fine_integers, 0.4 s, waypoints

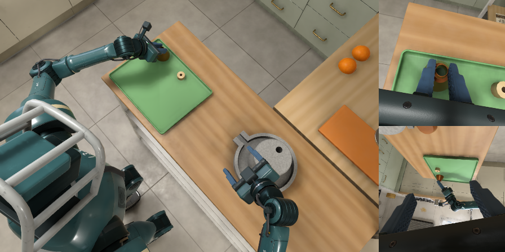R 458 -162 1124, 14 76 -64, -94 -11 -33, 84. L 534 395 938, 70 6 -71, 9 -100 0, 20. Base. Camera 233 -226 1971, 19 26 -95, 82 -57 1
45776,-16195,112413,-18398,14053,4923,8408,53354,39466,93836,-28715,-1211,-11812,2015,0,0,0

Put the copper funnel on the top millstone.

45793,-15611,112410,-18367,13985,4745,8408,53350,39470,94584,-28718,-1228,-11870,12,9,-9,-3
